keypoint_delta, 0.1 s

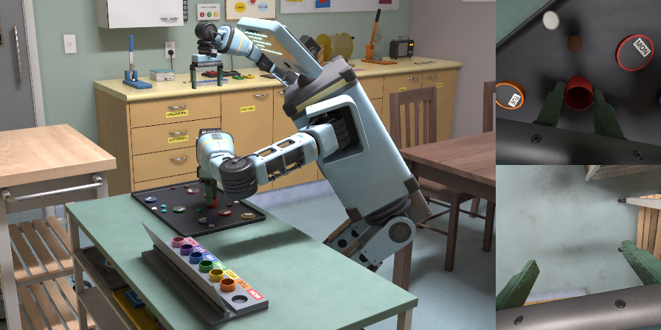R -164 367 2291, -1 100 0, -80 -1 -60, 110. L -121 671 1792, -1 100 0, -24 0 -97, 35. Base. Camera 702, 0 29 96, 100 0 0

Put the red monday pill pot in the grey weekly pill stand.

L500489500501500505499500495
